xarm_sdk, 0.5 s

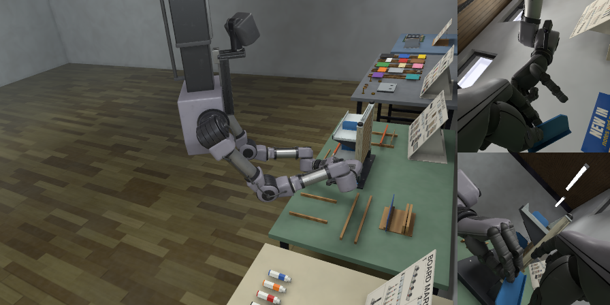R 634 -32 152, 38 52 -77, 24 74 62, 64, tips 15 -7 125, 25 100 126, 5 44 74, -11 41 66, -27 38 59. L 626 12 122, 86 -44 -25, 5 57 -82, 0, tips 15 -41 124, 21 -54 125, 5 -52 125, -12 -43 56, -28 -40 51. Base. Camera 145 -1408 1095, -4 87 -49, 99 -1 -10
right.set_servo_cartesian([634.3, -32.5, 152.2, 141.0, 9.0, 154.9])
right.set_gripper_position(563)
right.move_thumb(14.7, -6.9, 124.6)
right.move_index(25.3, 99.7, 126.1)
right.move_middle(5.0, 43.7, 74.3)
right.move_ring(-11.4, 40.6, 65.8)
right.move_little(-27.0, 37.6, 59.3)
left.set_servo_cartesian([625.9, 11.7, 121.7, -107.2, 31.3, -126.0])
left.set_gripper_position(0)
left.move_thumb(15.3, -41.3, 123.8)
left.move_index(21.0, -53.7, 124.8)
left.move_middle(5.0, -52.5, 125.2)
left.move_ring(-11.8, -42.6, 55.9)
left.move_little(-27.8, -40.4, 51.0)
base.move(0.0, 0.0, 0.0)

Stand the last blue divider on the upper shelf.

right.set_servo_cartesian([623.9, -56.0, 152.0, 142.7, 7.9, 150.4])
right.move_thumb(14.6, -7.0, 124.6)
right.move_index(25.7, 99.6, 126.2)
right.move_middle(5.0, 43.7, 74.4)
right.move_ring(-11.6, 40.5, 65.2)
right.move_little(-27.1, 37.7, 59.2)
left.set_servo_cartesian([624.8, 12.8, 125.7, -107.3, 30.6, -126.1])
left.move_thumb(19.0, -69.8, 109.1)
left.move_index(20.0, -37.7, 117.1)
left.move_middle(5.0, -37.6, 116.2)
left.move_ring(-11.6, -42.7, 55.9)
left.move_little(-27.4, -39.7, 50.7)
base.move(-0.1, 0.2, 0.0)
